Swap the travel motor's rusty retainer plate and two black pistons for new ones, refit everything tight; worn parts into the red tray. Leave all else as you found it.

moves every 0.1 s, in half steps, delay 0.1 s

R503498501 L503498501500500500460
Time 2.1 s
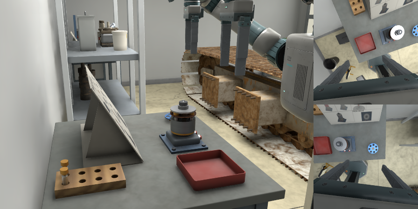C517 R534532551500600500494500600128e566480628 L550532446500600500494500600128e600479379

R502498506500502500500 L497504511500512500460
R500498513500504500500 L489512526500530500460
R496500528500508500500 L482520541500558500460
R492500547500512500500 L480524548500584500466e444514528
R490500568500516500500 L479524553500600500500e441520527
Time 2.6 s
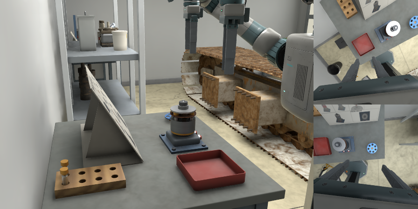C517 R533532554500600500497500600128e566481630 L547535451500600500517500599045e596480381

R490498583500520500500 L479524553501608502500e440524529
R494498596500526500500 L479524553501610502500e438528530
R497496606501528502500 L478526551501612502500e438530530
R500498615501530502500 L478526549500612500500e439532532
R506498620500532500500 L480526548500612500500e439534534
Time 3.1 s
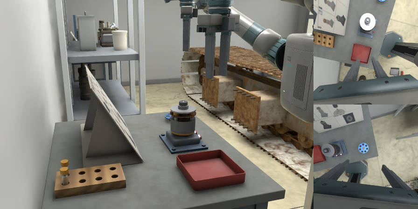C517 R531532573500600500515500599128e573485642 L542541462500600500584500554045e583485387

R512500624500534500500 L480526548500610500500e442536535
R518498624500534500500 L478524551500610500500e442536537
R526498622502532499500 L478524549500610500500e443538539
R530498616502532499500 L478524549501612502500e446538540
R534498607502530499500e562530550 L480526548503612501500e447540540
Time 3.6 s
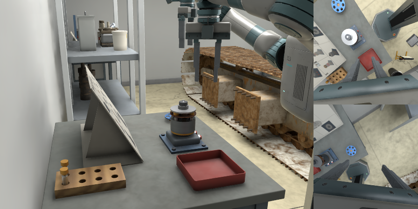C517 R534532601500600499540501592128e587494658 L537546474500600500596500471045e570492395

R534498596502528499500e564522543 L480526548502612499500e450542541
R533496584502524499500e557520535 L480526548500610500500e451540543
R530498570502520499500e544522528 L479526546500610500500e452542547
R527498552502516499500 L479526546501610502500e456542545
R522498535503512501500 L477526547503612501500e458542547
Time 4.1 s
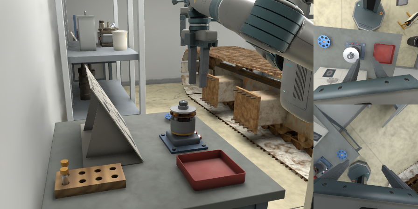C517 R541532621500600499557501582128e601500668 L532552485501600500541500409045e559501405

R514498519 L479526546501612502500e461540548
R507498508 L479526546500612500500e465534549
R503498501500500500500 L480524548500612500500e473514548
L478524549502612499500e477510547
L479524546503604501500
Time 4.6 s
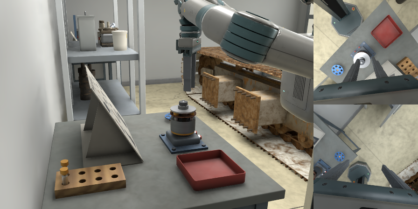C517 R543532625500600500560500580128e604502671 L526558496501600500457500409045e551508415

L480524544501590502500
R503496497 L485518534501564502500
L493508519500536500500
L499502504
hold
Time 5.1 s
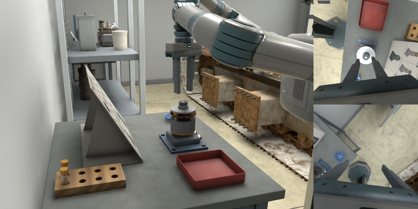C517 R543532625500600500560500580128e604502671 L523563504501600500417500444045e547512424

hold
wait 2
R503498497
R505496496 L503496497
hold
hold
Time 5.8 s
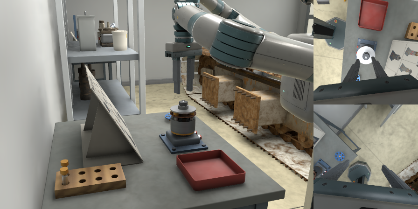C517 R543532625500600500560500580128e604502671 L523563504501600500417500444045e547512424

hold
hold
L503500497501510502500
L505500494501518502500
L505504494501516502500
L503512495500510500500
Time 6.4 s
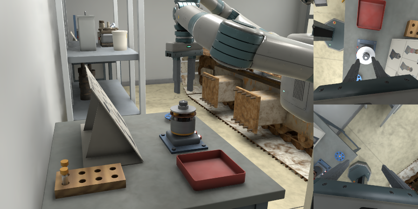C517 R543532625500600500560500580128e604502671 L523563503500600500414500450045e547512423

L503530497
L503546497e495524497
L503550497
L501542497
L502528499
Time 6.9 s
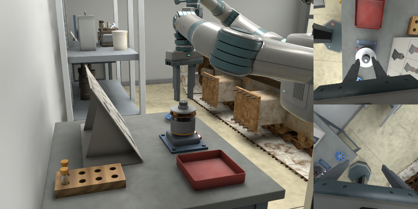C517 R543532625500600500560500580128e604502671 L523571503500600500412500452045e546516422

L504516499
hold
L501502497500500500474
L501500497
hold
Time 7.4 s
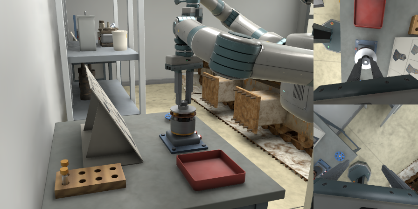C517 R543532625500600500560500580128e604502671 L523574503500600500412500452030e546519422

hold
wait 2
L504500499500452500500
L504498499500404500500e503486501
L504498499500368500500
L504498499501358502500e506472500
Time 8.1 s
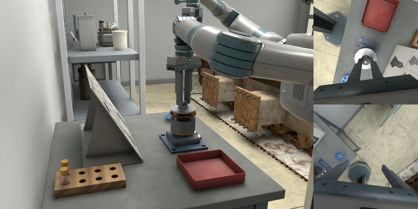C517 R543532625500600500560500580128e604502671 L523574503500600500433500426030e546518422

L504498499501356502500
L504498499501358502500
L504498499500358500500e507472502
L504498499500360500500
L504498499500358500500
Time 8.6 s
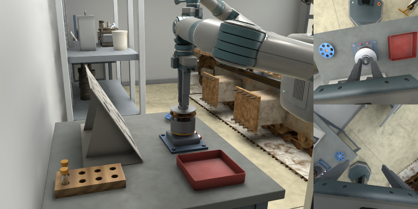C517 R543532625500600500560500580128e604502671 L523574503500600500535500406030e547512422

L504498499500358500500e508472504
L503496497500358500500
L503496497500360500500
L503496497500360500500e508468506
L503496497500358500500
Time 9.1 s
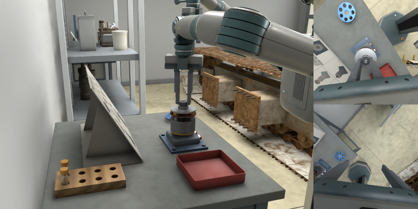C517 R543532625500600500560500580128e604503671 L523574503500600500599500487030e549505422

L504496499500358500500
L506496498500358500500e512464511
L506496498500360500500
L506496498500360500500e515458514
L506496498500358500500
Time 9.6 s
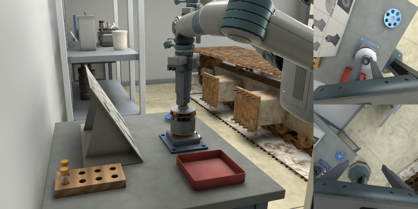C517 R543532625500600500560500580128e604502671 L523573503500600500557500582030e552497423

L506496498500358500500
L506496498500358500500e514458519
L506494498500360500500
L506494498500360500500e519452526
L506494498500360500500
